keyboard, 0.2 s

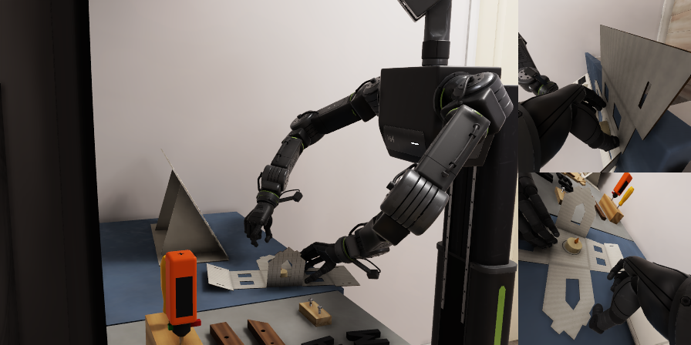R 11 440 1357, -1 100 -6, -50 -5 -87, 31, tips 13 9 91, 13 69 92, 5 36 63, -8 34 56, -18 33 50. L 123 477 1234, -76 64 -10, 19 7 -98, 55, tips 9 -7 104, 15 -74 105, 3 -74 105, -10 -76 102, -23 -77 91. Base. Camera 487, 0 17 99, 100 -1 0

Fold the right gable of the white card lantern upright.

R> d18 f26 w18 k2 q3 j2 L> z2
